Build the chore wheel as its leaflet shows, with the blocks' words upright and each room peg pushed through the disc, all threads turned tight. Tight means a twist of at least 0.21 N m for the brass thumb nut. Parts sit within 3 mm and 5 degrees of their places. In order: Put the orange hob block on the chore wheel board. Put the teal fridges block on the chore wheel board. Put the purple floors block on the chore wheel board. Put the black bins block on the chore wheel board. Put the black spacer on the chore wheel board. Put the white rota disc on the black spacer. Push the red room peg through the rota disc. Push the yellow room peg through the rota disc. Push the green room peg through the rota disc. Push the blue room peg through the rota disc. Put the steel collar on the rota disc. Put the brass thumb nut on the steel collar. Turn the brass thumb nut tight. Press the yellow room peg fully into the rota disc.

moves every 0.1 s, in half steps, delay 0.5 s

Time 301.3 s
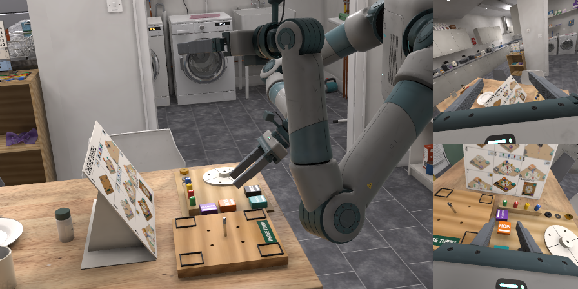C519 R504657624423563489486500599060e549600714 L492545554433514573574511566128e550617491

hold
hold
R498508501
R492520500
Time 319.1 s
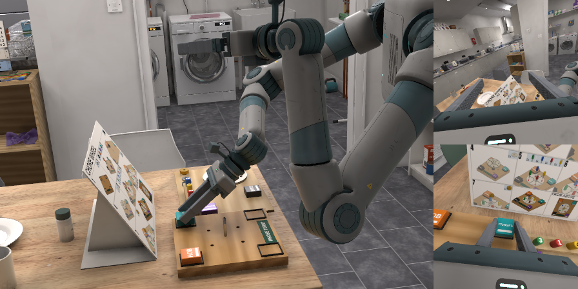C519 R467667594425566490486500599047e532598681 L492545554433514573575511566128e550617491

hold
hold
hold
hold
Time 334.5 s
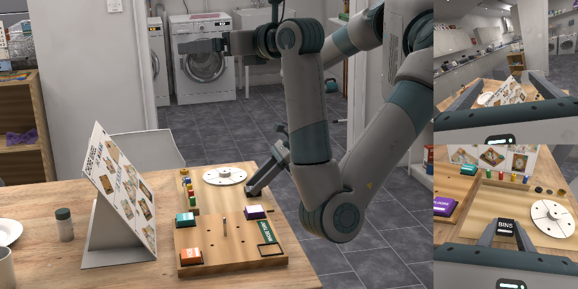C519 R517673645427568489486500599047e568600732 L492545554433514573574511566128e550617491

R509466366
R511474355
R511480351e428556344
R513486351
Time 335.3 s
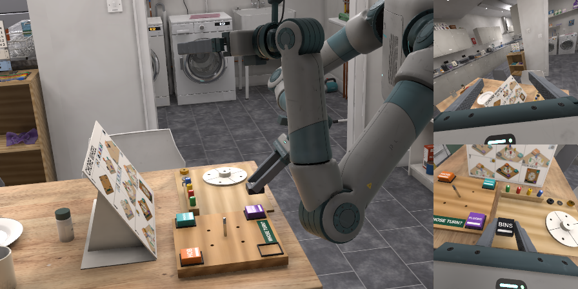C519 R518661622427568490486500599047e555607715 L492545554433514573574511566128e550617491

R513500351
R511504351
R512508355
R510512362500500500500
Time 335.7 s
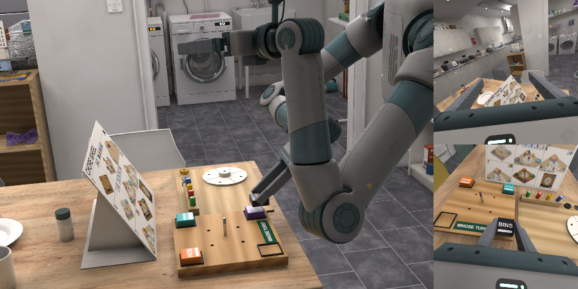C519 R519660599427568490486500599047e547615690 L492545554433514573574511566128e550617491

R511516380
R511520399
R509520429498500501500 L503498503
R506520455
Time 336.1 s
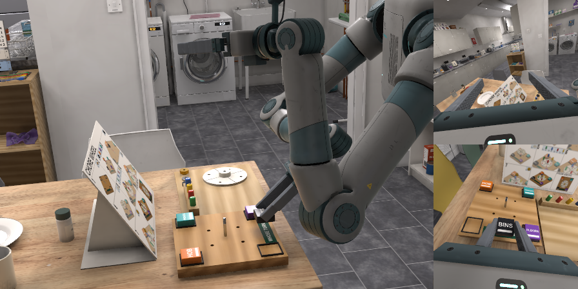C519 R521660575427568490486500599047e544620665 L492545554433514573574511566128e550617491

R504514476
hold
hold
hold
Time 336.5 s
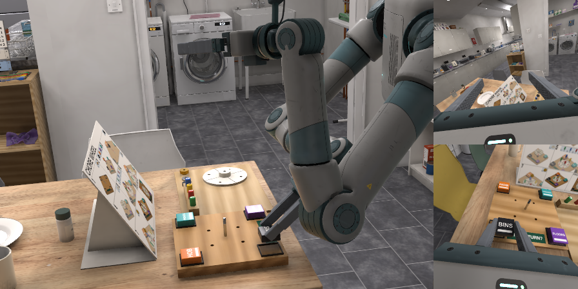C519 R522663556427568491487499599047e547622645 L492545554433514573574511566128e550617491

hold
hold
hold
R501498504
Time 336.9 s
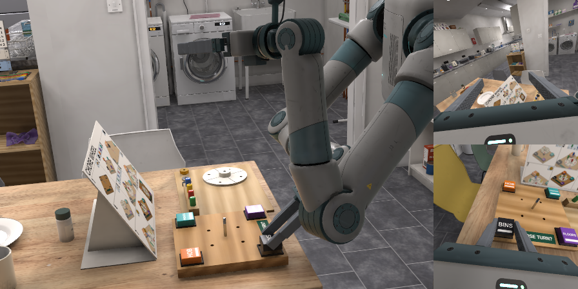C519 R522666552427567490487500599047e548623640 L492545554433514573574511566128e550617491

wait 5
R500500500
R498504501
R498508499
R500510500
R500510500
R502508501
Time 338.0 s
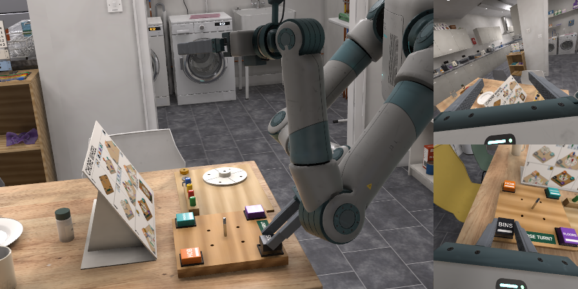C519 R522666552427567490487500599047e548623640 L492545554433514573575511566128e550617491

R502506501
hold
hold
hold
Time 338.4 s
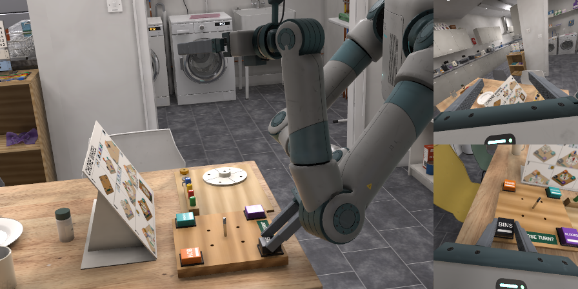C519 R522667552427567490487500599047e549623640 L492545554433514573574511566128e550617491

R501498502500500500514
hold
hold
hold
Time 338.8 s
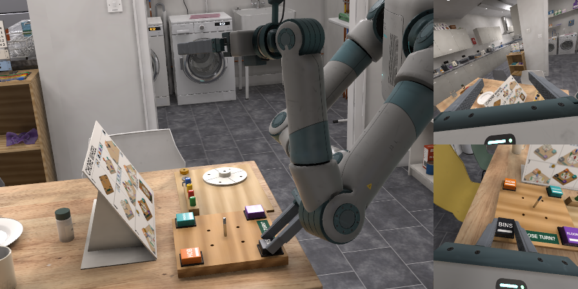C519 R522668552427567490487500599047e549623640 L492545554433514573574511566128e550617491

R502496501
R509480504
R518462503
R526444505
R531434506
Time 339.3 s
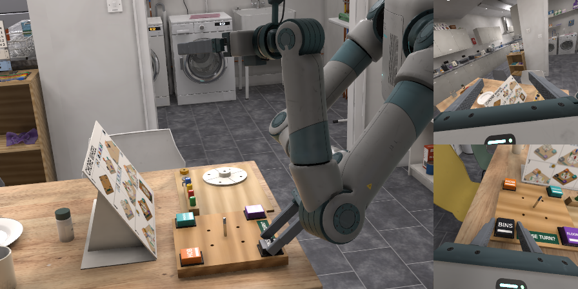C519 R521668552427567490487500599061e549623640 L492545554433514573575511566128e550617491

R527436509
R520444517
R498460544
R476474578
R456488608501502502500
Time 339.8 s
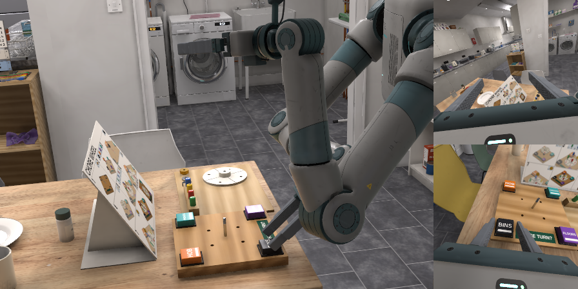C519 R523664552427567490487500599061e548623640 L492545554433514573575511566128e550617491

R444496631501504502494
R436500641501506502500
R434502646499508502496
R432504647499510502500
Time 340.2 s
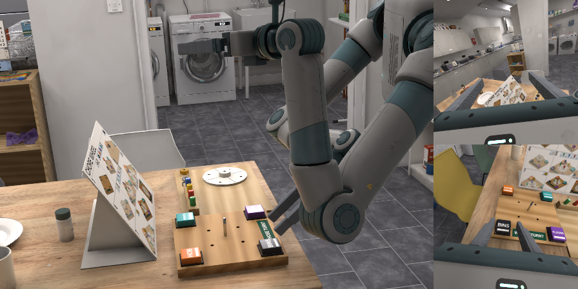C519 R526655554427568490486500599061e547621640 L492545554433514573575511566128e550617491

R432506647499510504496
R430506647501510504500
R432508647501510504496
R432508646501510504500
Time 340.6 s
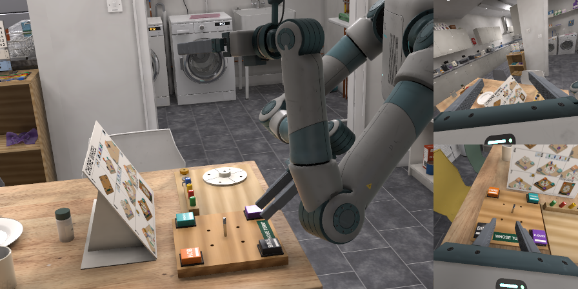C519 R519654572426567491488500599055e543618658 L492545554433514573575511566128e550617491

R429510645501510504500
R429510645499510504500
R429510645499510504500
R429510645499510504500
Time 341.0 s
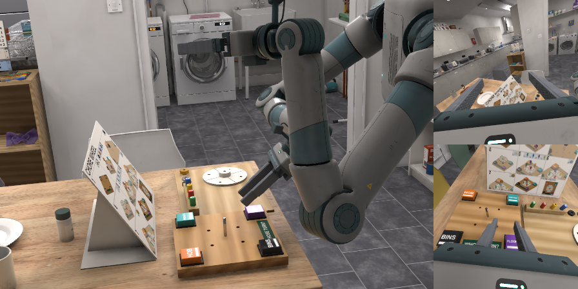C519 R508655595425566494493500600047e543614681 L492545554433514573575511566128e550617491

R429512645501510504500
R429514645501508504500
R429516645501508502500
R430516641501506502500
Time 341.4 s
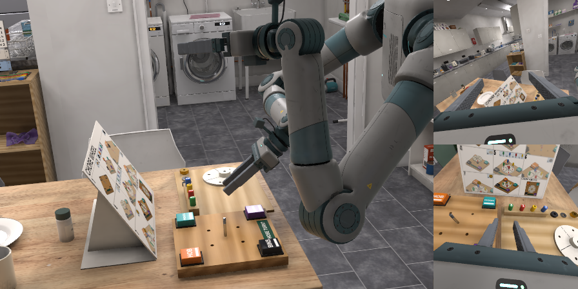C519 R496657617424565499498500600043e547607702 L492545554433514573575511566128e550617491

R432516634
R438518618
R448518600
R461518574
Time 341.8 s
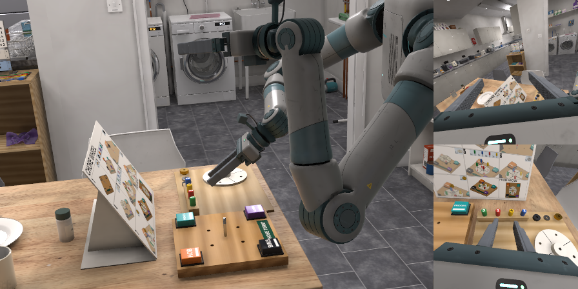C519 R485659639423563503503500600043e554600719 L492545554433514573575511566128e550617491

R471516550
R483510528
hold
hold
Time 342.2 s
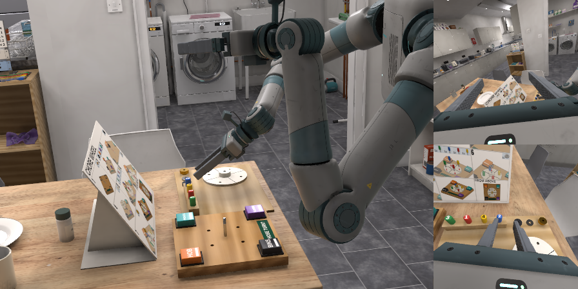C519 R474663660422563505506500600043e560594730 L492545554433514573575511566128e550617491

hold
hold
hold
hold
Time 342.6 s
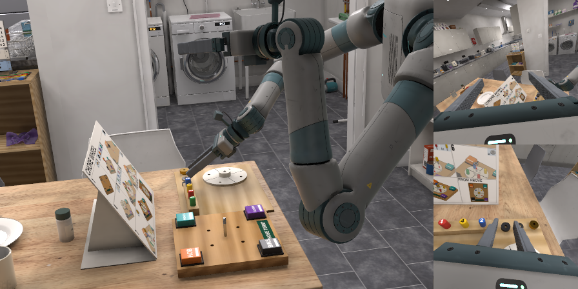C519 R468665670422563505506500600043e563592734 L492545554433514573575511566128e550617491

R503498497
hold
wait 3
R496510499
R492524500e490508488
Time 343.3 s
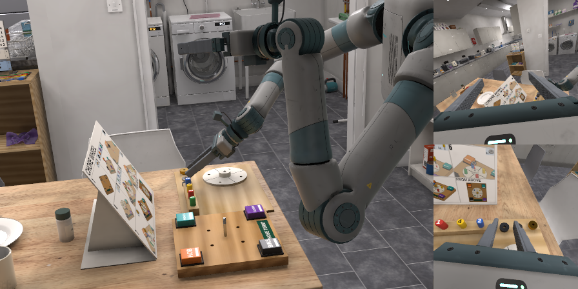C519 R468666670422563505506499600043e563592734 L492545554433514573574511566128e550617491

R486536502
R484540501
R484534501
R487526499
R494516500
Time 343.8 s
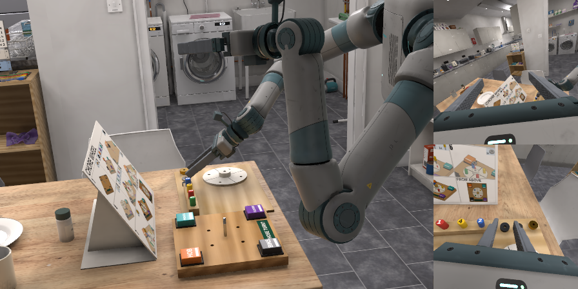C519 R468666670422563505506500600043e563592733 L492545554433514573574511566128e550617491

R498508501
hold
hold
R502498499498500501460
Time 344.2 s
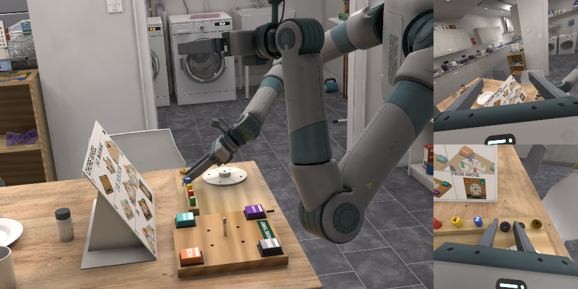C519 R465672670422563505506499600043e562594731 L492545554433514573574511566128e550617491

R502498499498500501460
R502498499500500500467
hold
hold
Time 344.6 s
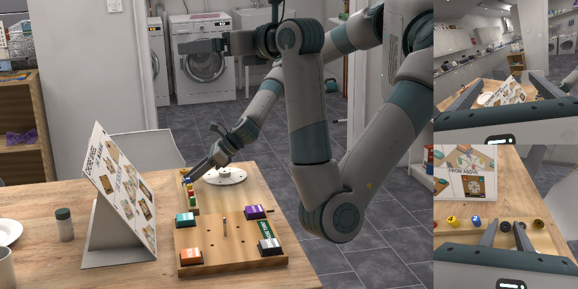C519 R464674670422563505506499600043e561595730 L492545554433514573574511566128e550617491

hold
R502480499
R502460499
R502438499
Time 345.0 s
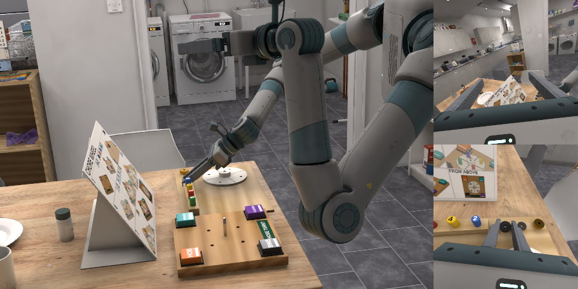C519 R464674670422563504506500600031e561596730 L492545554433514573574511566128e550617491

R504424493
R511416466500498500500
R522416431500494500500
R530424396500484500500
R538436372500474500500
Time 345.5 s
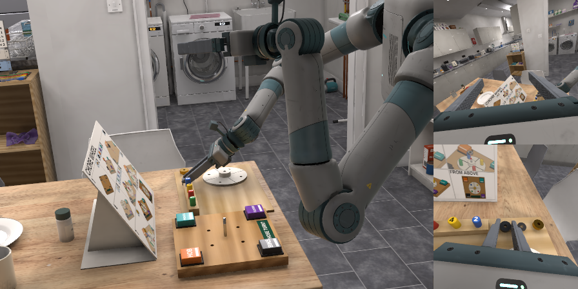C519 R464672670422563505506500600031e561595731 L492545554433514573575511566128e550617491

R543450359500466500500
R546462349500462500500e457494460
R548470347498460501500e456496454
R549476344498458501500
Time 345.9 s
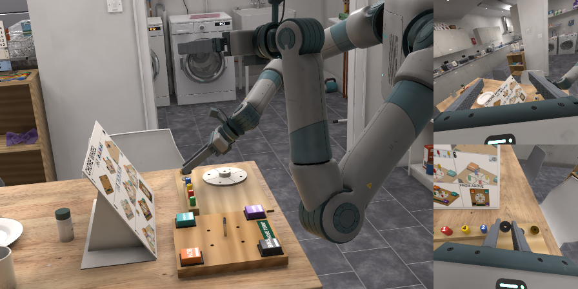C519 R466661666422563504505500600031e560589732 L492545555433514573575511566128e550617491

R549482344500458500500
R551484344500458500500
R551488344500458500500
R551494344498458501500
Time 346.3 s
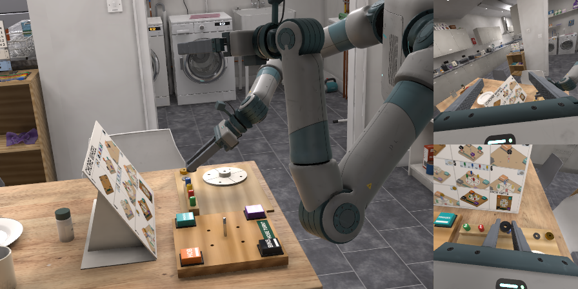C519 R471652646423563492490499599031e554588728 L492545554433514573574511566128e550617491

R551498344498458501500
R551502346498460501500
R551506350500468500500
R547510360500476500500
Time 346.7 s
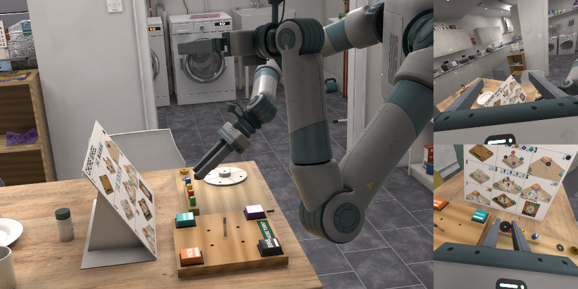C519 R479649622426563475468500595031e547588719 L492545554433514573574511566128e550617491

R542516378
R536520400
R526524430
R518524455
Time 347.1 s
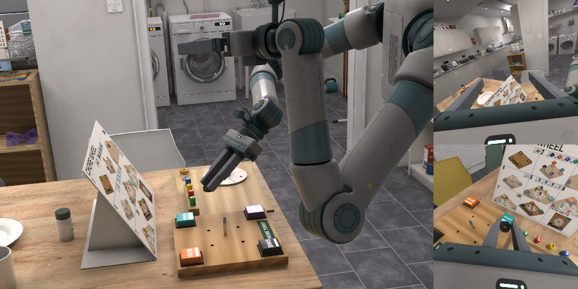C519 R486649598433562460448500585031e540590708 L492545554433514573574511566128e550617491

R510516478
hold
hold
hold
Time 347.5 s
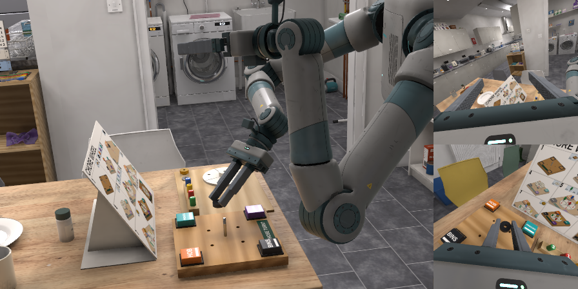C519 R492651577438563453440500580031e534594692 L492545554433514573574511566128e550617491

hold
hold
hold
hold
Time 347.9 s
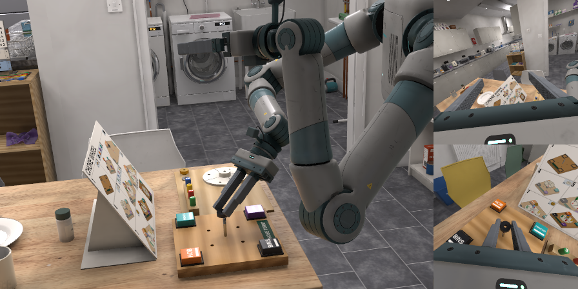C519 R495654572438562453439500580031e534598687 L492545554433514573574511566128e550617491

R501498504
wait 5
R505502503
R506508505
R507516504
